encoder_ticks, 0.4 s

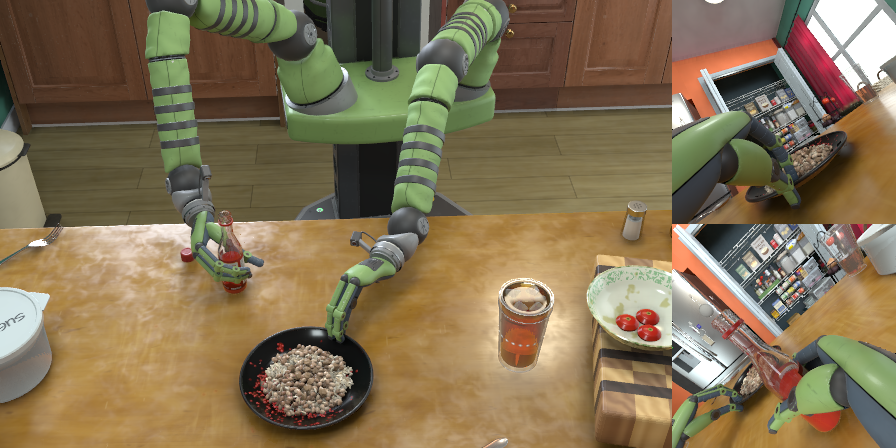R joints 36 38 4 108 121 48 -91, 714 -384 56, 56 78 -29, 81 -58 0, 19, tips 13 26 149, 22 63 141, 5 57 143. L joints -33 84 -26 50 -25 -30 28, 893 -238 27, 57 -44 -69, -55 43 -72, 8, tips 15 -26 147, 23 -49 144, 6 -50 144. Torso joints 366. Camera 1958 -346 1139, -77 8 -63, 13 99 -3
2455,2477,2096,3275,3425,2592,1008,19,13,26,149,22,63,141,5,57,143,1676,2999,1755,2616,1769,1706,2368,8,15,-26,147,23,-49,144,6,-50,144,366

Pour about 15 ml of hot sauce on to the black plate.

2454,2477,2096,3275,3424,2591,1008,22,14,24,149,22,65,142,5,59,144,1676,3000,1755,2615,1768,1708,2369,11,15,-25,147,23,-50,144,6,-51,144,366
